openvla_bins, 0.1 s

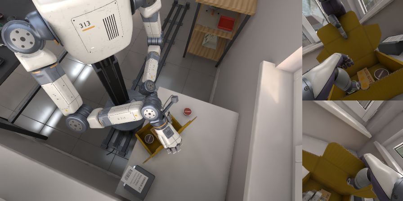R 95 184 691, 9 50 86, 63 65 -44, 27, tips 15 26 125, 21 67 125, 4 68 125, -13 68 122, -28 70 109. L 53 140 850, 15 81 57, -55 -41 73, 60, tips 15 -11 124, 21 -85 125, 4 -86 125, -13 -86 122, -28 -87 110. Base. Camera 923, 0 -41 -91

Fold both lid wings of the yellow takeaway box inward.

130 129 127 119 135 125 68 128 128 128 128 128 128 128 128 128 128 128 128 128 128 128 128 128 128 128 128 128 166 128 129 128 128 128 128 128 128 128 128 128 128 128 128 128 128 128 128
